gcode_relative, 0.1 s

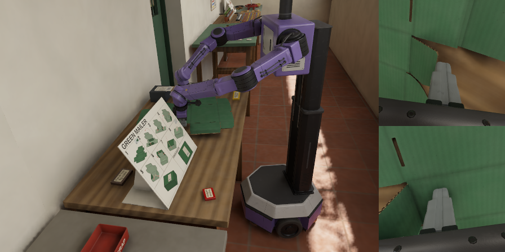R 589 -114 15, 0 -1 -100, 3 100 -1, 0. L 597 167 47, -1 -32 -95, 3 95 -32, 0. Base. Camera 516 1535 781, 3 -88 -48, -100 1 -8

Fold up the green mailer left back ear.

T2 G91 G1 X0.0 Y-4.3 Z3.0 A-0.9 B0.2 C0.0 S0.0
